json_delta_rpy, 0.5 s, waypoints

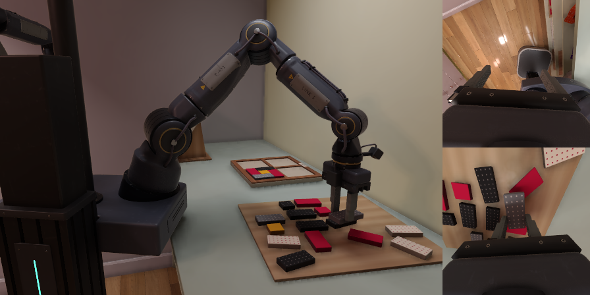R 31 -654 86, 0 -1 -100, -86 -52 1, 38. L 340 286 314, 0 0 -100, 0 -100 0, 110. Base. Camera -722 -454 436, 96 13 -25, 14 -99 -1

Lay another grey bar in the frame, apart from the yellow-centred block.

{"right": {"position": {"x": 186.5, "y": 64.8, "z": 0.7}, "rotation": {"roll": 0.3, "pitch": -0.3, "yaw": 27.0}, "grip": 0.29}, "left": {"position": {"x": 0.2, "y": 0.2, "z": 0.0}, "rotation": {"roll": -0.1, "pitch": 0.0, "yaw": 0.0}}}
